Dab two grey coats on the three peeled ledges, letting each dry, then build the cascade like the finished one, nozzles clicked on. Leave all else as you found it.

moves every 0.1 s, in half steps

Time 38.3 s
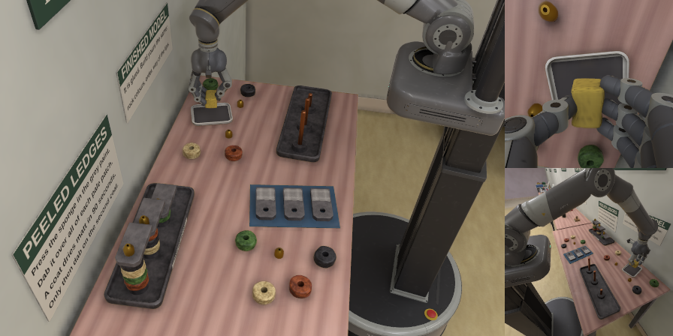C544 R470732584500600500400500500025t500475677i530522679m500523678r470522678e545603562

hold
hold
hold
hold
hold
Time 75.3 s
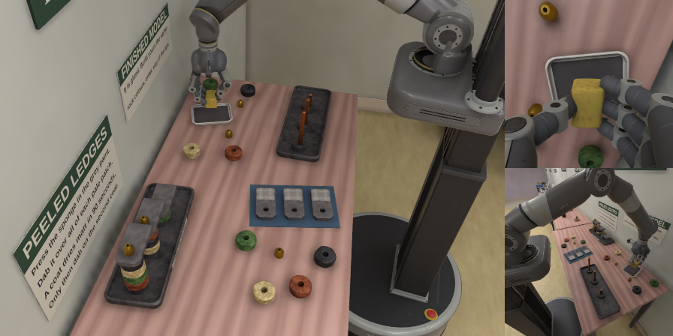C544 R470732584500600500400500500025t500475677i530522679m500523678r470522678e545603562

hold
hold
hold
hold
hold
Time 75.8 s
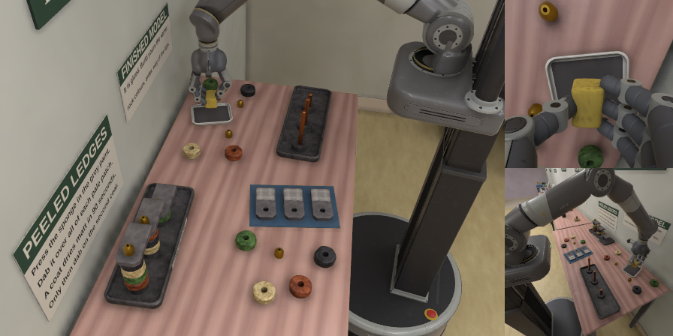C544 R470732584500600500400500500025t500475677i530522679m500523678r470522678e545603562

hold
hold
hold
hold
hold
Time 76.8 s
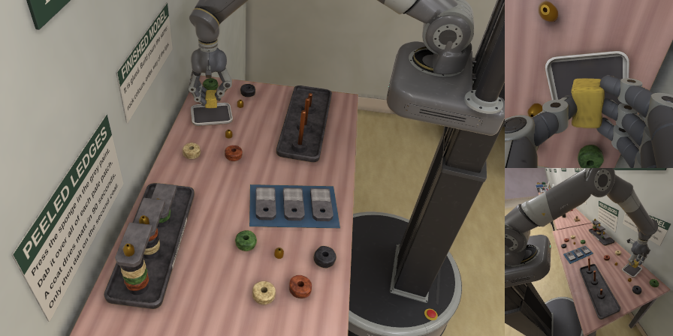C544 R470732584500600500400500500025t500475677i530522679m500523678r470522678e545603562

hold
hold
hold
hold
hold
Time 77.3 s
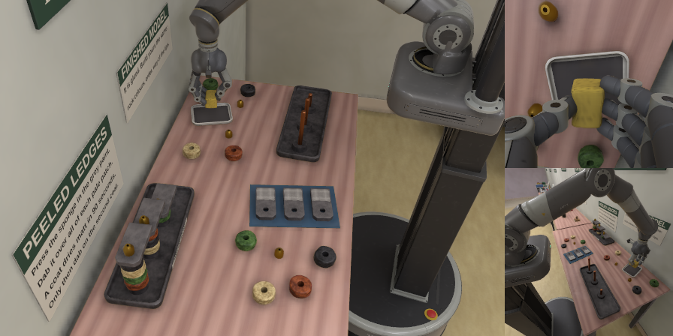C544 R470732584500600500400500500025t500475677i530522679m500523678r470522678e545603562

hold
hold
hold
hold
hold
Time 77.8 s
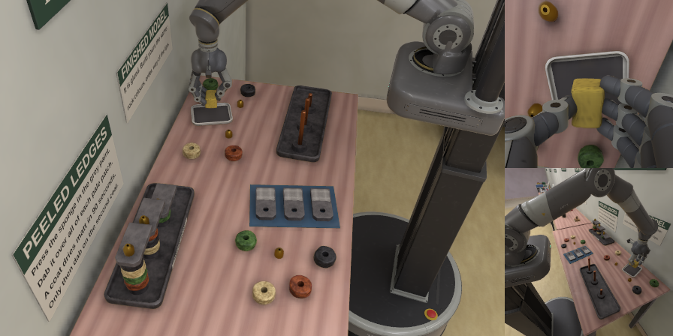C544 R470732584500600500400500500025t500475677i530522679m500523678r470522678e545603562

hold
hold
hold
hold
hold
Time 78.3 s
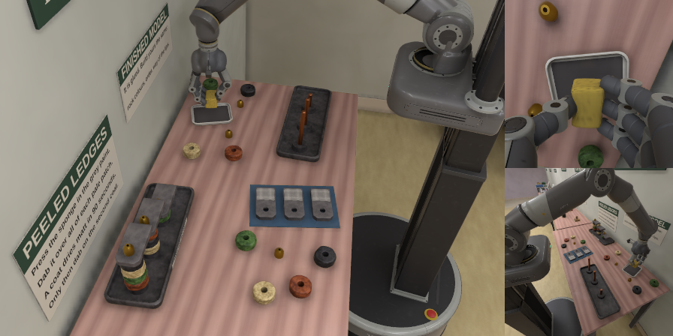C544 R470732584500600500400500500025t500475677i530522679m500523678r470522678e545603562

hold
hold
hold
hold
hold
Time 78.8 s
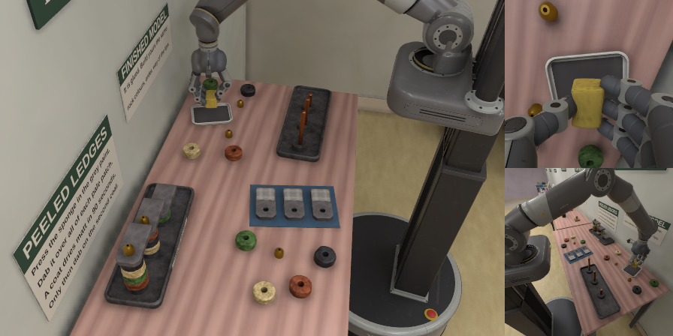C544 R470732584500600500400500500025t500475677i530522679m500523678r470522678e545603562

hold
hold
hold
hold
hold
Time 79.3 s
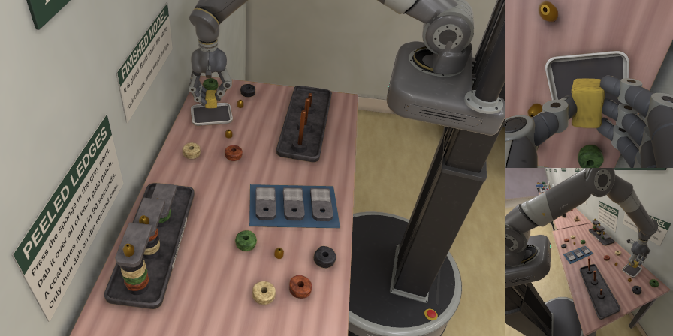C544 R470732584500600500400500500025t500475677i530522679m500523678r470522678e545603562

hold
hold
hold
hold
hold
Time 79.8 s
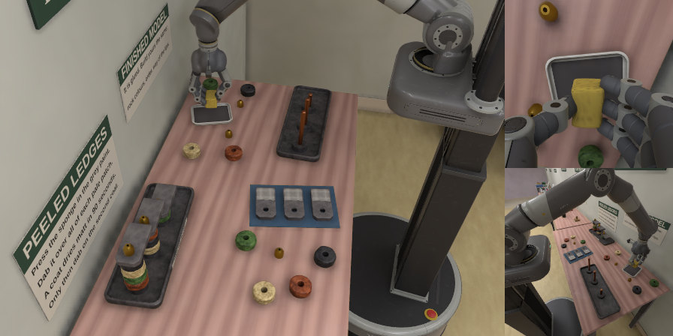C544 R470732584500600500400500500025t500475677i530522679m500523678r470522678e545603562

hold
hold
hold
hold
hold
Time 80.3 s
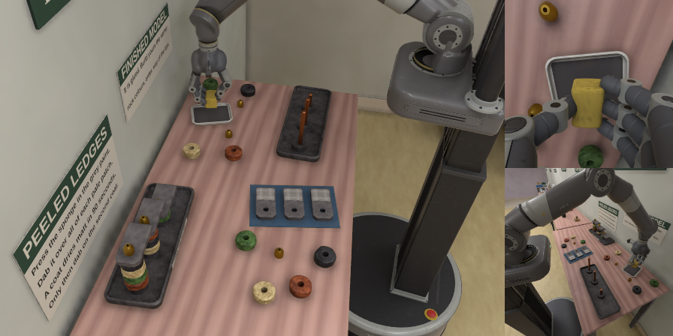C544 R470732584500600500400500500025t500475677i530522679m500523678r470522678e545603562

hold
hold
hold
hold
hold
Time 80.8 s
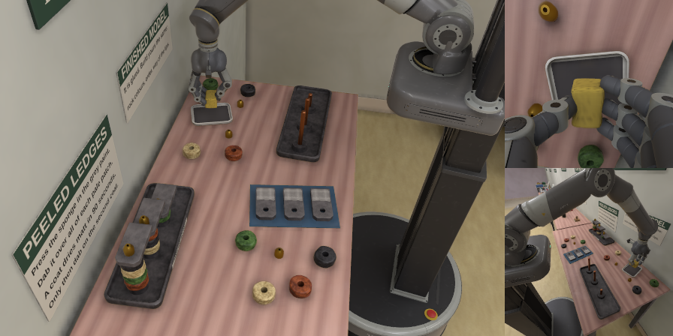C544 R470732584500600500400500500025t500475677i530522679m500523678r470522678e545603562

hold
hold
hold
hold
hold
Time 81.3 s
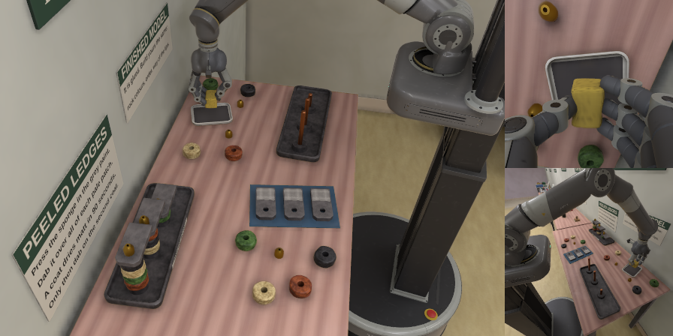C544 R470732584500600500400500500025t500475677i530522679m500523678r470522678e545603562

hold
hold
hold
hold
hold
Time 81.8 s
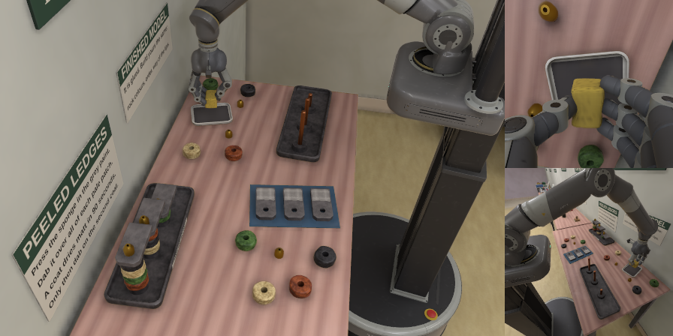C544 R470732584500600500400500500025t500475677i530522679m500523678r470522678e545603562

hold
hold
hold
hold
hold
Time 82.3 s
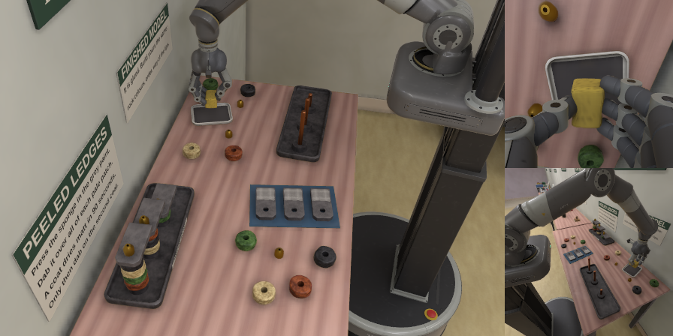C544 R470732584500600500400500500025t500475677i530522679m500523678r470522678e545603562

hold
hold
hold
hold
hold
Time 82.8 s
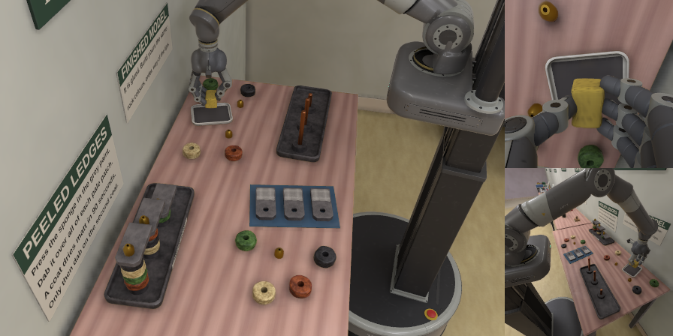C544 R470732584500600500400500500025t500475677i530522679m500523678r470522678e545603562

hold
hold
hold
hold
hold
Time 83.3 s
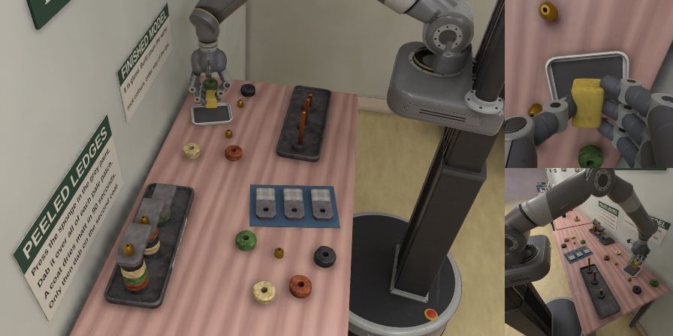C544 R470732584500600500400500500025t500475677i530522679m500523678r470522678e545603562

hold
hold
hold
hold
hold
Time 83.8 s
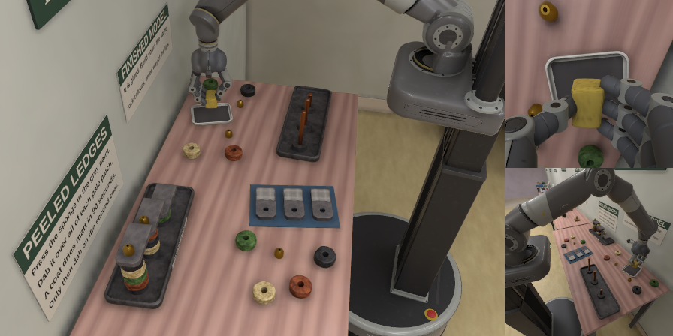C544 R470732584500600500400500500025t500475677i530522679m500523678r470522678e545603562

hold
hold
hold
hold
hold
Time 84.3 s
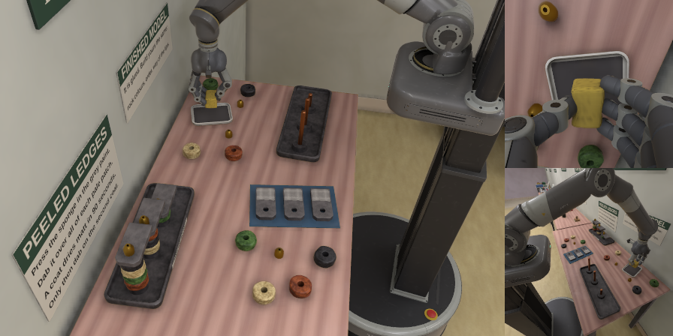C544 R470732584500600500400500500025t500475677i530522679m500523678r470522678e545603562

hold
hold
hold
hold
hold
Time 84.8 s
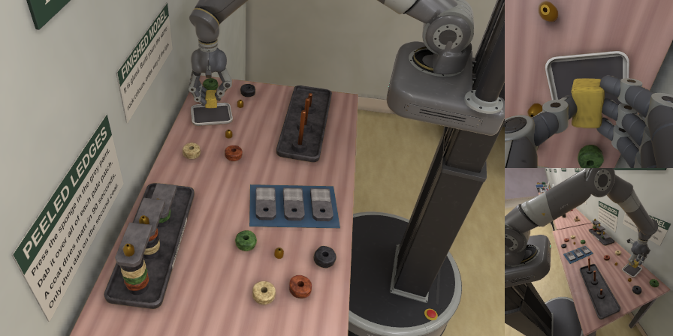C544 R470732584500600500400500500025t500475677i530522679m500523678r470522678e545603562

hold
hold
hold
hold
hold
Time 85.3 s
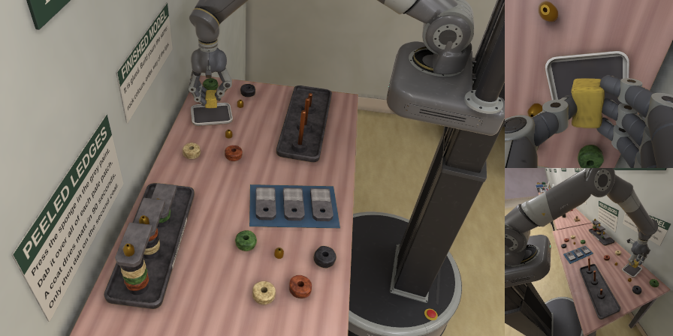C544 R470732584500600500400500500025t500475677i530522679m500523678r470522678e545603562

hold
hold
hold
hold
hold
